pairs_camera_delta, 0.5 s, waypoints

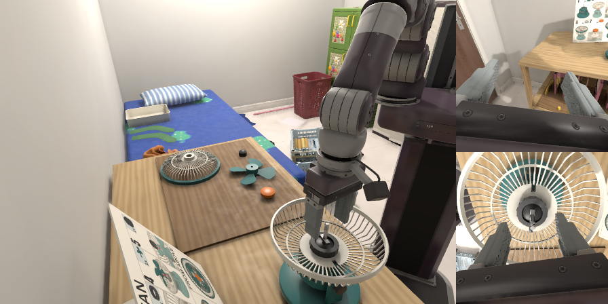R 190 133 529, 4 88 47, -87 26 -41, 66. L 722 130 484, -66 45 -60, -67 -1 74, 94. Base. Camera 564, -5 -88 -48

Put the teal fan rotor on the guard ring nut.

R: position x=-32 y=-59 z=+79 rotation rx=-14.1 ry=+15.1 rz=+0.6 grip=-8 | L: position x=+0 y=+0 z=+0 | base forward=+0 left=+0 turn_left=+0.0
